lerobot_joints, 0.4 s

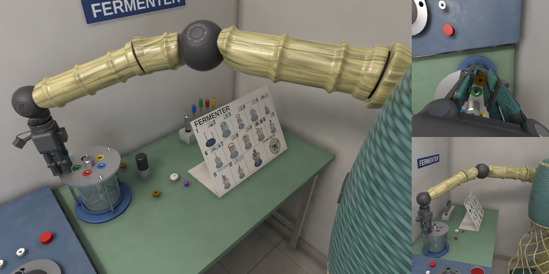R joints 97 -8 50 40 -53 -72 -12, 957 134 205, -1 -1 -100, 77 -63 0, 24. Torso joints 749. Base. Camera 208 408 784, 46 -66 -59, -83 -56 -2
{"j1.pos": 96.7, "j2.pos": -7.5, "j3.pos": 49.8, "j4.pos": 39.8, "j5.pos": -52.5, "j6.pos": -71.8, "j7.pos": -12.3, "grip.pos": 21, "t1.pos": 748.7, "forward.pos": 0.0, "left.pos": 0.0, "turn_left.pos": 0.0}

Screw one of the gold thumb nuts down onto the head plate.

{"j1.pos": 98.0, "j2.pos": -8.8, "j3.pos": 44.9, "j4.pos": 39.7, "j5.pos": -46.9, "j6.pos": -69.7, "j7.pos": 35.3, "grip.pos": 16, "t1.pos": 749.2, "forward.pos": 0.0, "left.pos": 0.0, "turn_left.pos": 0.0}
